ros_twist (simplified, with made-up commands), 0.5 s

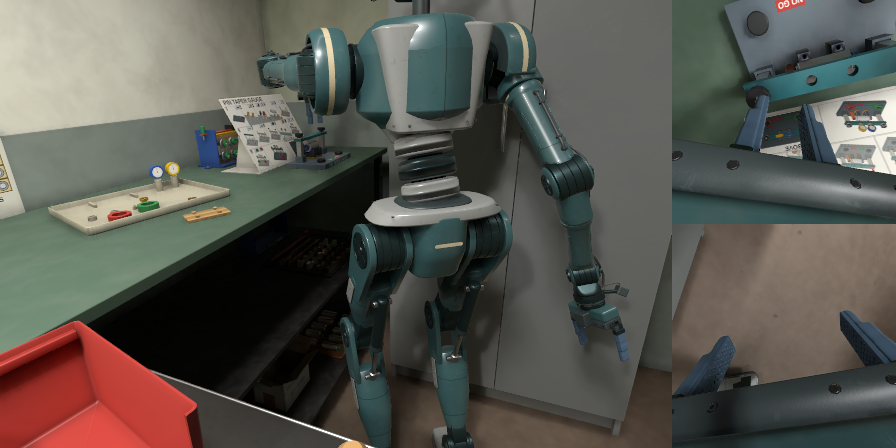R -155 -444 494, -27 -21 -94, -96 -5 29, 110. L 608 166 1053, 0 0 -100, -46 89 0, 32. Base. Camera -870 368 1181, 93 -16 -34, -19 -98 -5

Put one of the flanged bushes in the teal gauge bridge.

right_twist: {linear: {x: 0.000, y: 0.000, z: 0.000}, angular: {x: 0.00, y: 0.00, z: 0.00}}
right_gripper: {position: 0.110}
left_twist: {linear: {x: -0.144, y: 0.177, z: -0.016}, angular: {x: 0.00, y: 0.00, z: 0.44}}
left_gripper: {position: 0.027}
cmd_vel: {linear: {x: 0.000, y: 0.000}, angular: {z: 0.000}}
